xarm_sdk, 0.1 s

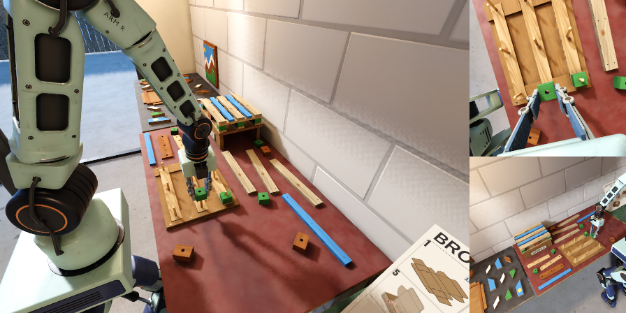R 319 141 96, 0 18 -98, 100 0 0, 35. Base. Camera 219 -402 630, 31 75 -59, 92 -39 -1
arm.set_servo_cartesian([319.0, 141.3, 95.6, -179.9, -10.1, 90.0])
arm.set_gripper_position(213)
base.move(0.0, 0.0, 0.0)

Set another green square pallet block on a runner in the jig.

arm.set_servo_cartesian([319.0, 140.3, 84.6, -180.0, -10.1, 90.0])
arm.set_gripper_position(4)
base.move(0.1, 0.0, 0.0)
